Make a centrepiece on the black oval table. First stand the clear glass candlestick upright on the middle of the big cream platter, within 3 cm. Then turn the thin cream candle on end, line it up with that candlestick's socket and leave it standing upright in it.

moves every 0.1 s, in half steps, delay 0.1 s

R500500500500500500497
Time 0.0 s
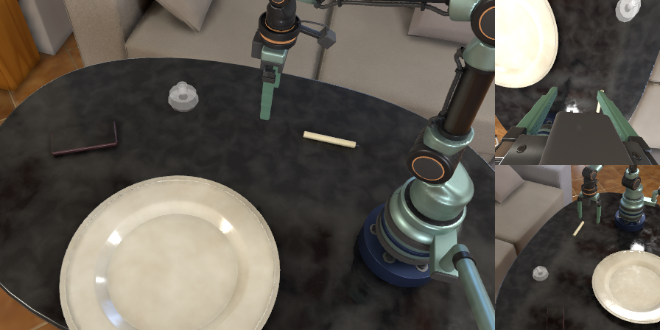C554 R523658401500600500524500597080

R487506511500502500500
R467518528501508503493
R448530547503512504500
R436536561503514506496
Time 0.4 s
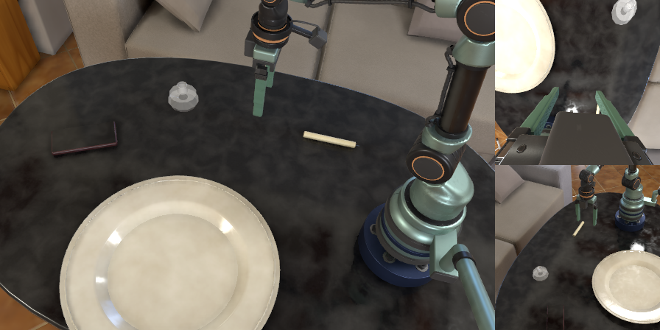C554 R517662406499600501529500596073

R430540569505516507500
R428540573505518507495
R428540573505518507500
R430540574504516509496
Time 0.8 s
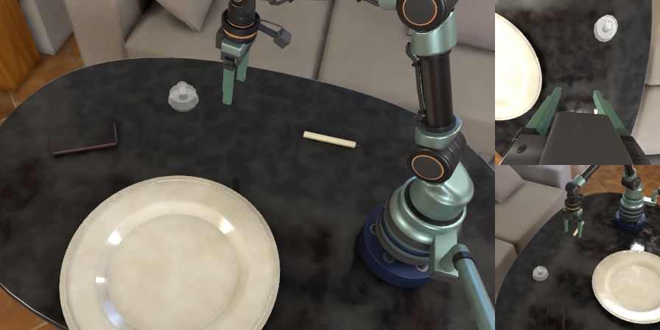C554 R502670421495600504540499592064

R432542575504516509500
R433544576504518509497
R433548576504518509500
R436550575504518509500
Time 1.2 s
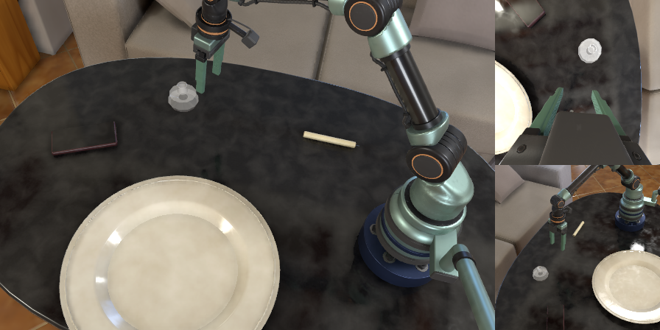C554 R487679437491599507551499586057

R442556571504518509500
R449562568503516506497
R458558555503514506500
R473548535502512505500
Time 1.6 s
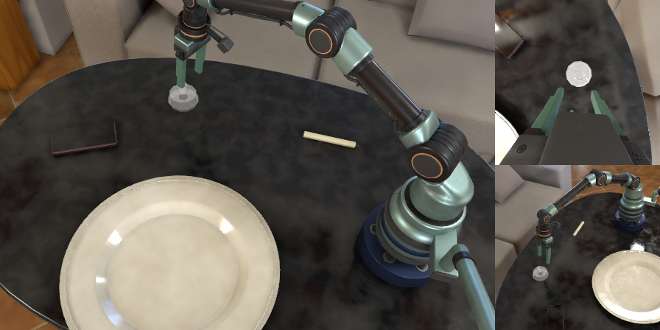C554 R476692450488599510561500579054

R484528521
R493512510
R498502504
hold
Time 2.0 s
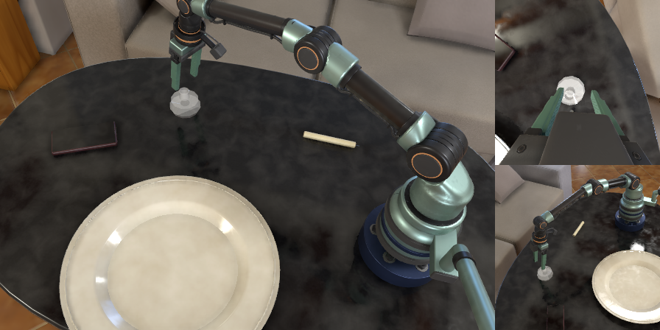C554 R474696453487599511563500577054

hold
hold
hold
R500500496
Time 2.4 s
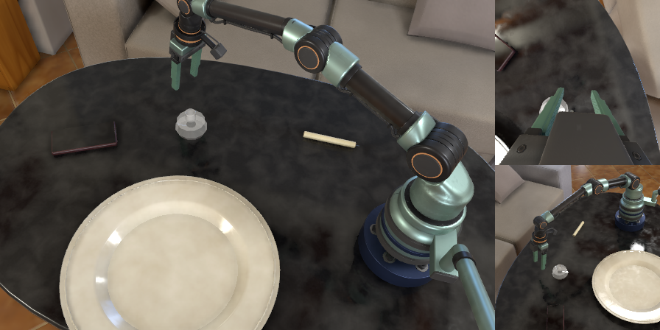C554 R474695453487599511563500577054

R502500474494498495500
R504500453490494488500
R505500448490492485500
R505500455490494488500
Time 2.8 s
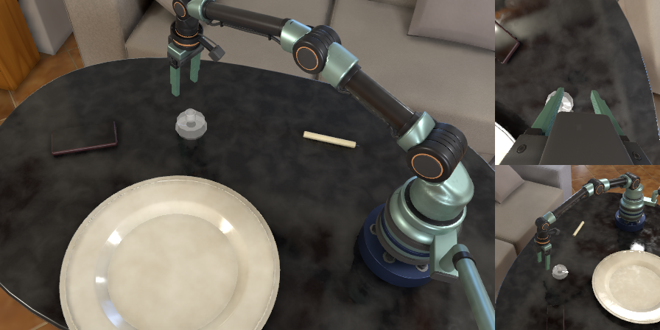C554 R475695445493600505561500580054

R504502471493496492500
R502502483
R501500494
hold
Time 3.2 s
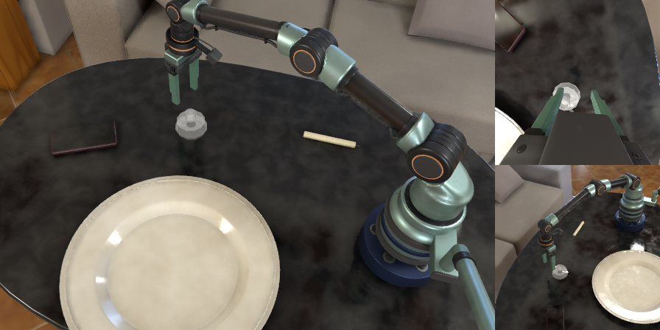C554 R476696441497600502559500581054

hold
hold
R506500476499496497500
R513500453497494496500
R515500449497494496500
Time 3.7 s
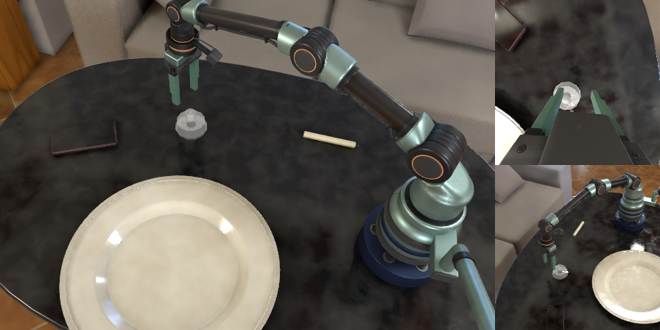C554 R477696437498600502558500582054

R513500457497494496500
R508500472
R504500484
hold
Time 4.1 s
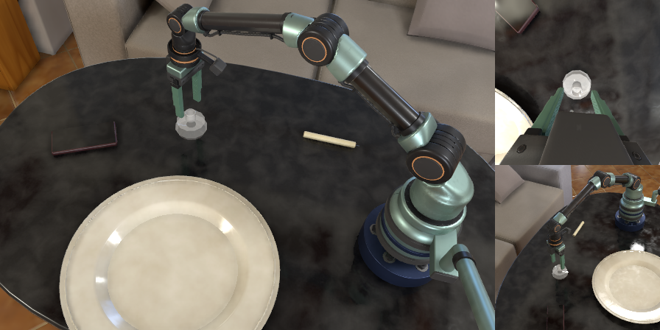C554 R479696430500600500555500583054

R501500498
hold
hold
R506500501
R512500499
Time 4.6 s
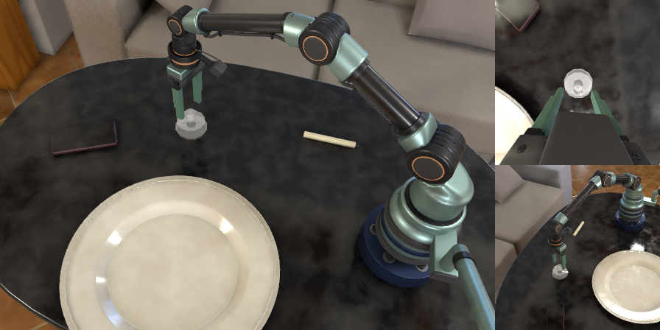C554 R480696429500600500555500583054

R513500500
R509500500
R504500500500502500500
hold
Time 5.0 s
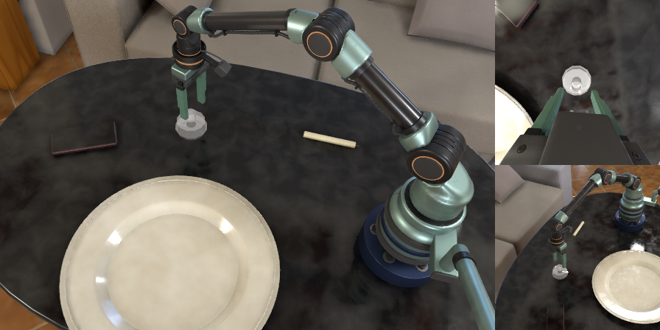C554 R482696429500600500556500583054

hold
R492518503
R485536503498498499500
R488544501
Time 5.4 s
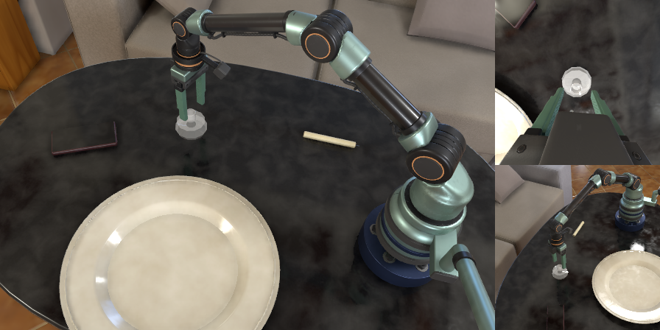C554 R480699430500600500555500583054

R496538500
R500522500
R500506500
hold
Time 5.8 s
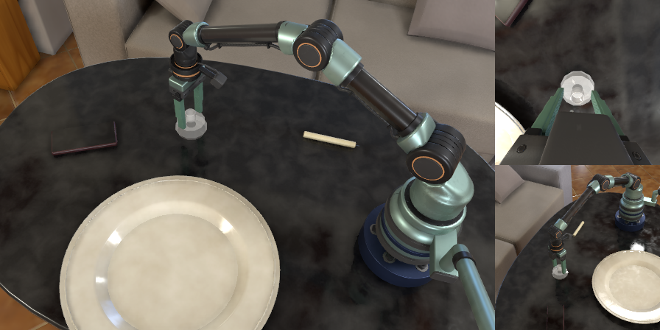C554 R480705430500600500555500583054

R500500500500500500460
R500500500500500500460
R500502500500500500460
R500502500500500500460
R500504500500500500490
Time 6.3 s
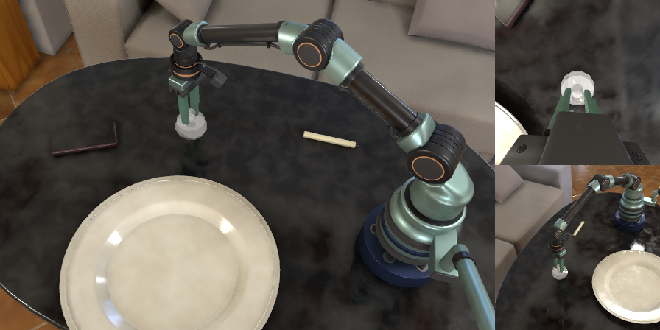C554 R479704430500600500555500583025

R500504500500500500490
R500504500500500500490
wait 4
R493486478500496500500
R485468456500490500500
R475452435500484500500
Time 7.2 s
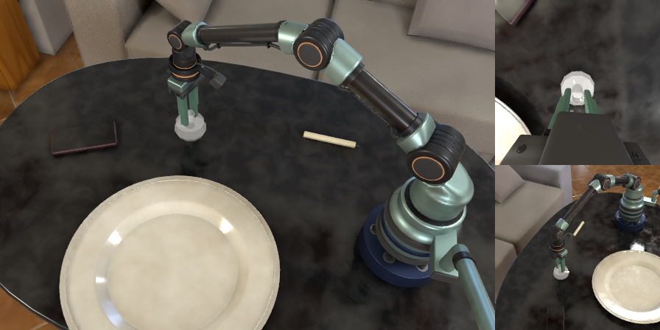C554 R478701425500600500552500585025

R474450421500480500500
R476458408500478500500
R477468402500478500500
R480480399500480500500
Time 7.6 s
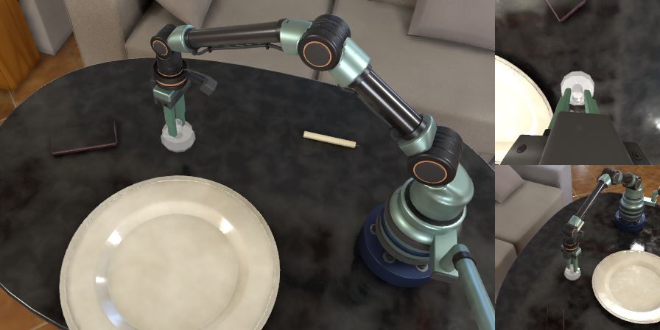C554 R473693406500600500538500592025

R484488397500480500500
R489494395500480500500
R494496395500480500500
R498498395500482500500
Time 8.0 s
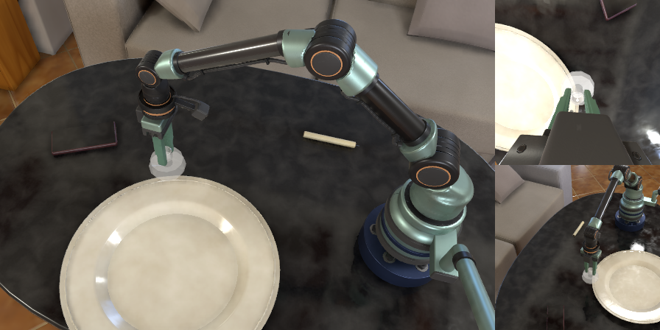C554 R471691384499600500524500597025

R503500395499482497500
R507500395499480497500
R512498396500480500500
R518498397500480500500
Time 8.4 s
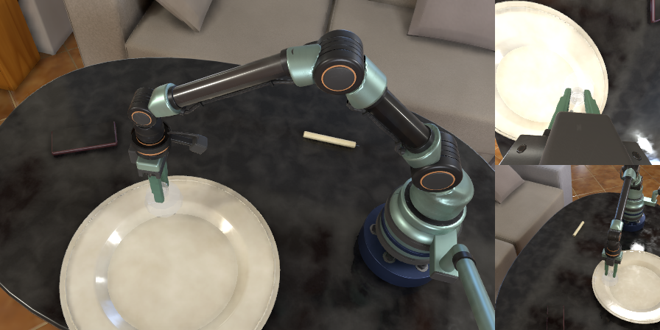C554 R472691362500600500510500599025

R522500398500478500500
R526514403500478500500
R528528411500478500500
R522542437500480500500
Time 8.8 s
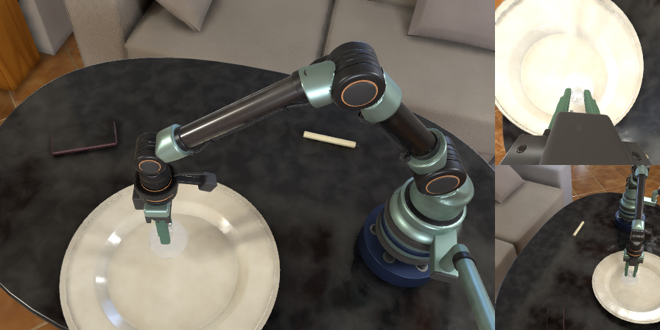C554 R478694341500600500494500600025

R512548464500484500500
R507540486500490500500
R502524496
R500510500
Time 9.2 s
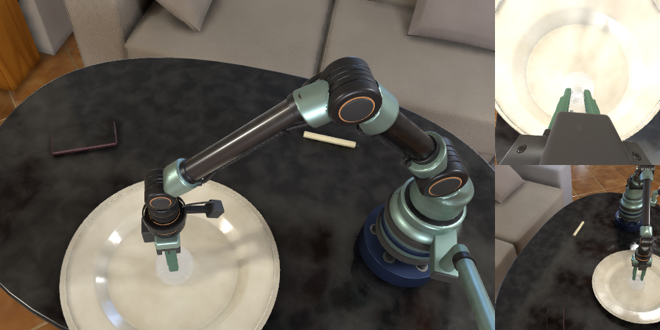C554 R479703336500600500486500599025

R500502500
hold
hold
R500500500500500500521
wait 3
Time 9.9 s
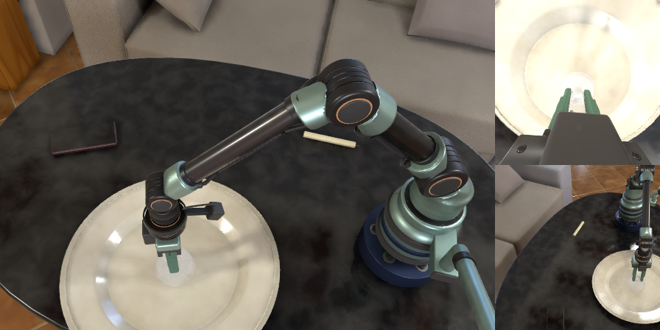C554 R479703336500600500486500599042

hold
hold
R500484500500510500500
R500458500500530500500
R503448520500550500500
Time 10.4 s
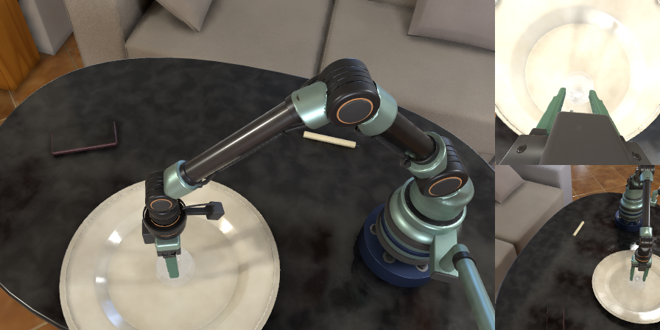C554 R479701336500600500492500600046

R509462557501562498500
R516482585501566498500
R522496600500566500500
R531502604500566500500
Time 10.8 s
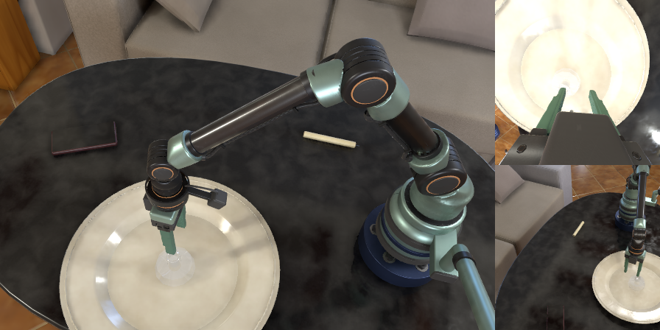C554 R482694349500600500536500593046

R536504604500566500500
R541504603500566500500
R547504599500566500500
R552504595500568500500
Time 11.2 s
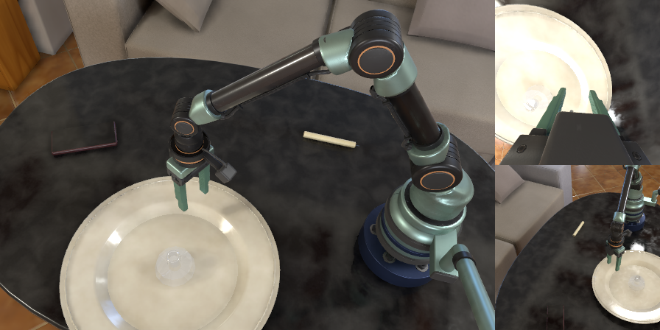C554 R490695371500600500576500565046

R557504593500568500500
R563504592500570500500
R568504585500570500500
R573504581500572500500
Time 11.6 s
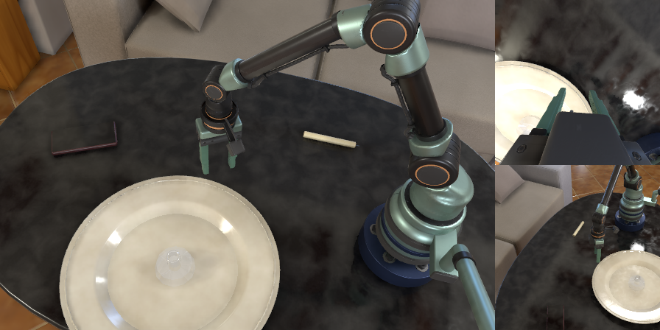C554 R502696391500600500598500519046

R577504577498574499500
R582504572500574500500
R587504566500574500500
R591504559500576500500
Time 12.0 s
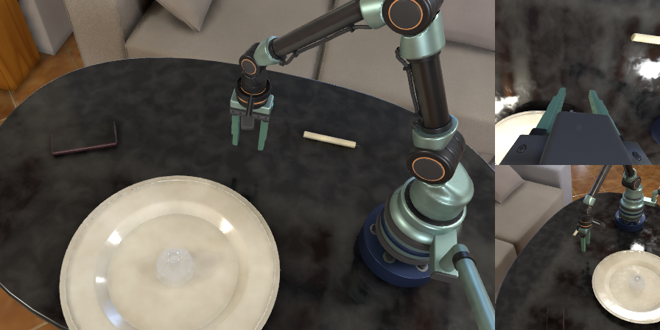C554 R519696407500600500594500465046

R592504553500576500500
R593504546500576500500
R594504540500576500500
R596504532500576500500
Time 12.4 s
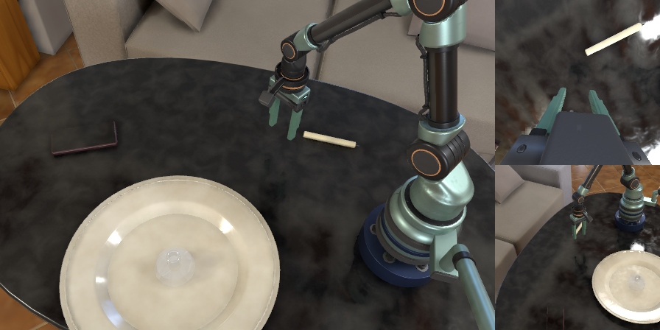C554 R539697418500600500560500420046

R597504526500576500500
R590512518498576499500
R580528510498574499500
R563538506500564500500
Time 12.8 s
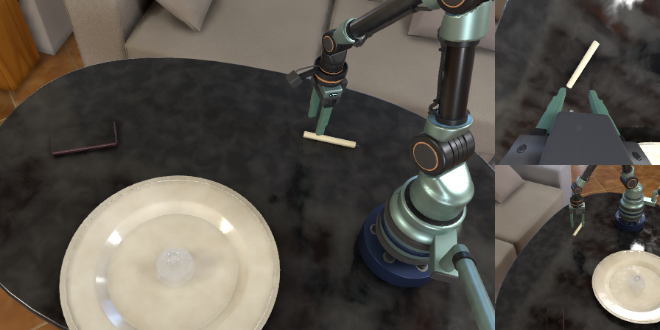C554 R558700423500600500508500400046

R539542503500550500500
R521532499500530500500
R507516499500512500500
hold
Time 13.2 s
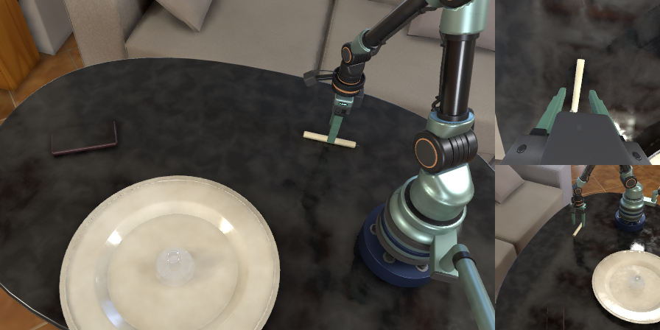C554 R566707424500600500477500403046

hold
hold
R497516501
R495534502500502500500
R495538502
